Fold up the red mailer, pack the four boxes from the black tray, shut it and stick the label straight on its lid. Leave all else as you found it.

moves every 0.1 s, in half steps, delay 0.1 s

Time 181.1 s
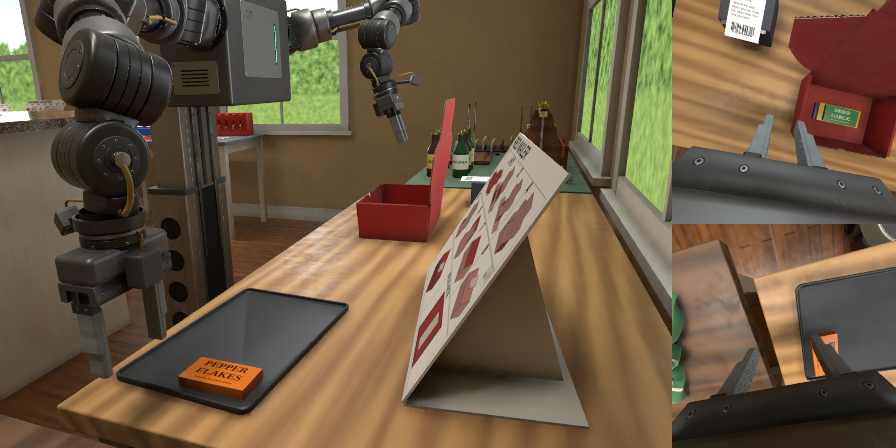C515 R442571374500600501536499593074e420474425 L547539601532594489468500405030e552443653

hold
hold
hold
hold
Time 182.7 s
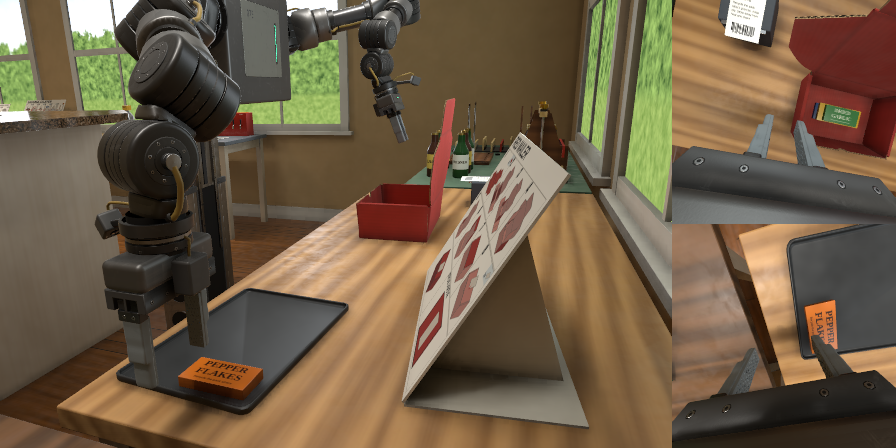C515 R454571369500600500536500593074e443482429 L547539601532594489468500405030e552443653

R500500500
R485502507
R456502516
R435498522500498500500
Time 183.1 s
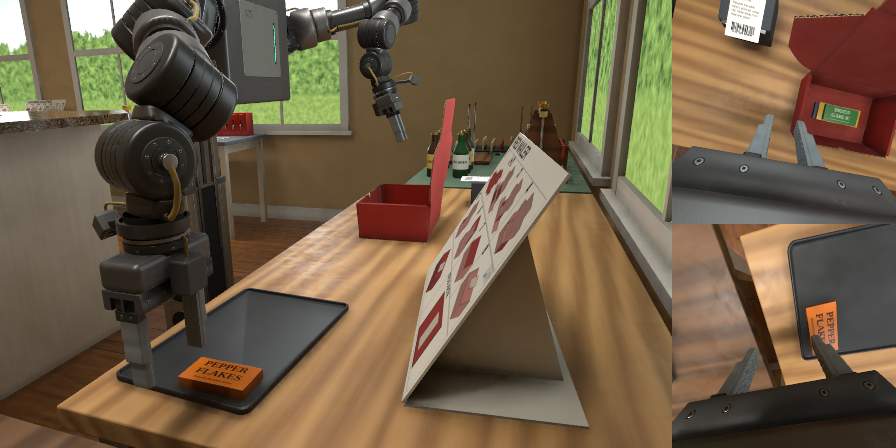C515 R452572370500600500536500593074e436480427 L547539601532594489468500405030e552443653

R433494522
R452496517
R477498510
R499500504500500500500
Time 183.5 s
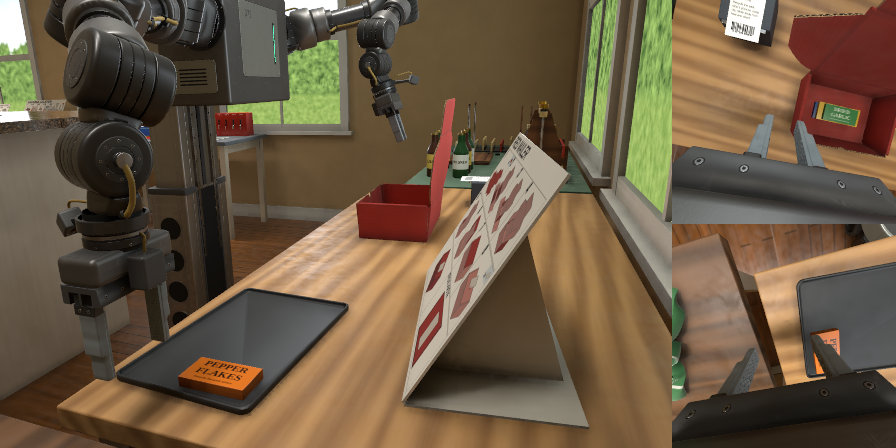C515 R441571373500600500536500593074e420475426 L546538601533594489468500405030e552443653

hold
hold
hold
hold
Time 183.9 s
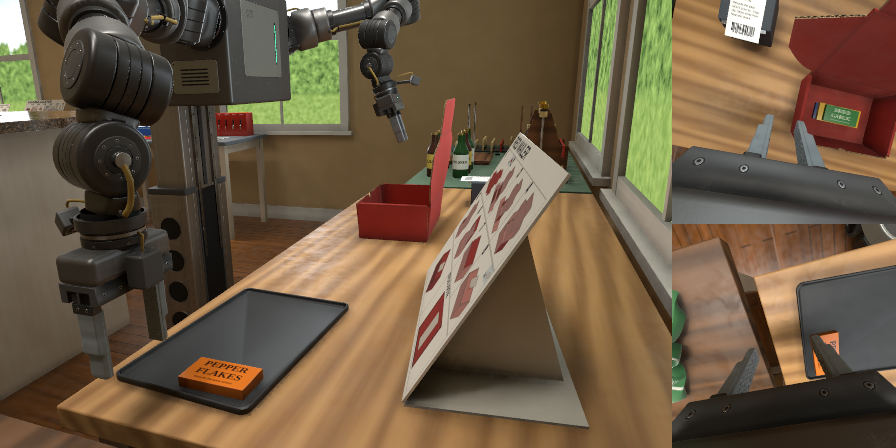C515 R441571374500600500536500593074e420475426 L546538601532594489468500405030e552443653

R498498500
hold
R498498500
hold
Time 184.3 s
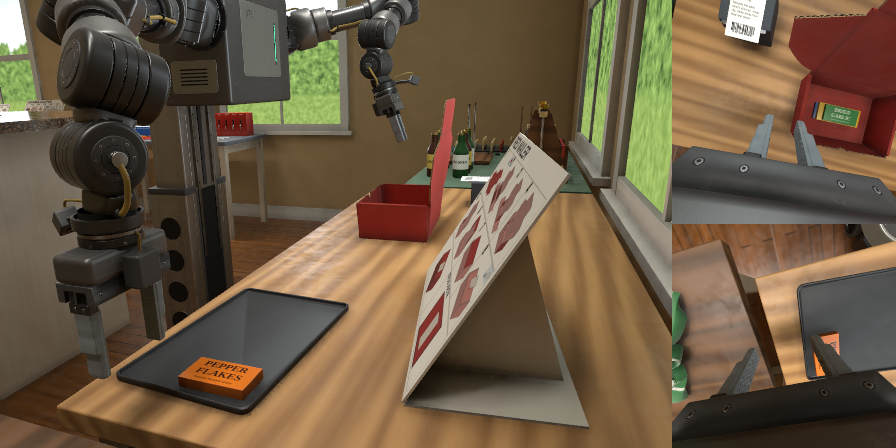C515 R441571374500600500536500593074e419475426 L546538601532594489468500405030e552443653

hold
R476500512
R451500521
R439498525
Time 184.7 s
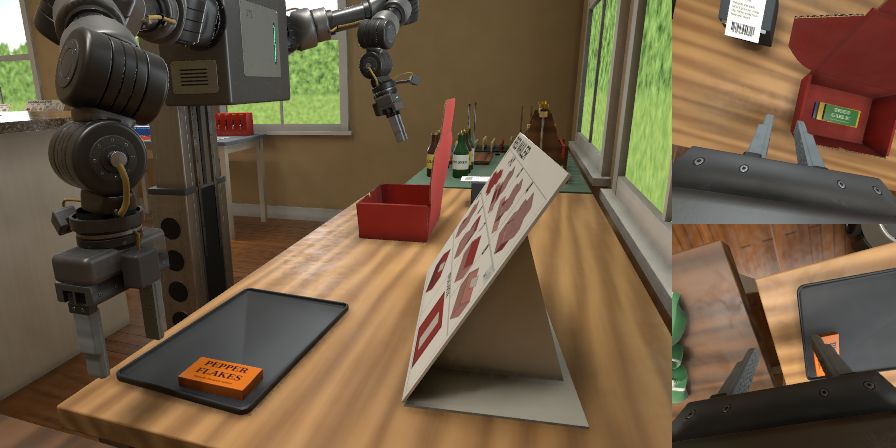C515 R438571375500600500535500594074e413473426 L547539601532594489468500405030e552443653

R449498521
R468500514
R489500506
hold
